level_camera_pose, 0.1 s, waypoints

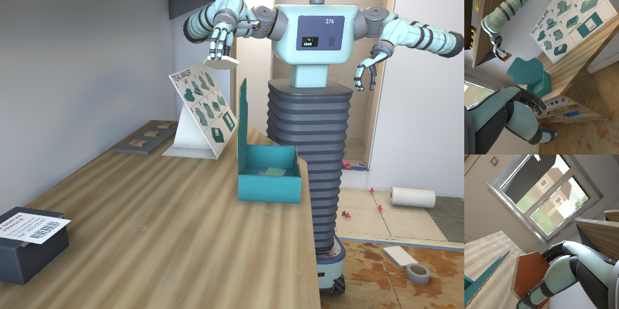R -26 86 896, -8 93 -37, -22 -38 -90, 74, tips 12 -7 104, 17 79 105, 3 80 105. L 440 196 1157, 2 98 -17, 90 6 43, 36, tips 13 -15 105, 18 -64 105, 4 -64 105. Base. Camera 416, 0 35 94, 100 0 0
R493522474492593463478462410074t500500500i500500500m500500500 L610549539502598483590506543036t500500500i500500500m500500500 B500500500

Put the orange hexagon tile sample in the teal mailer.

R511518470491593463478462410059t501536502i500477499m500487500 Lt500501500
